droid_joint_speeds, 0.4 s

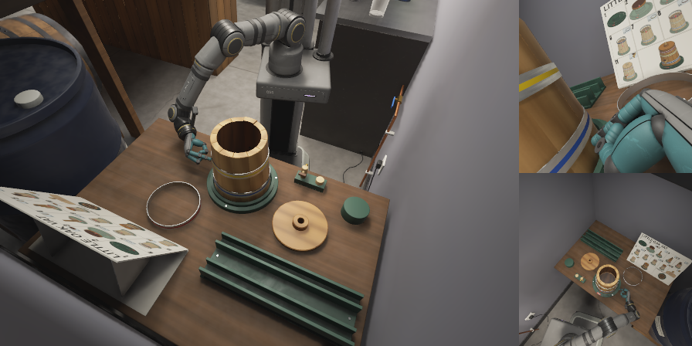R joints 43 75 -10 71 -84 -81 114, 511 -215 850, 29 91 -31, 95 -30 0, 0, tips 18 37 68, 14 40 105, 5 37 63. Torso joints 575. Base. Camera 1113 24 1557, -62 -7 -78, -13 99 2

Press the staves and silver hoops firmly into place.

[-0.04, 0.08, 0.04, 0.00, 0.05, 0.05, -0.08, 1.00, 0.000, 0.000, 0.000, 0.000, 0.000, 0.000, 0.000, 0.000, 0.000, 0.000, 0.000, 0.000, 0.000]
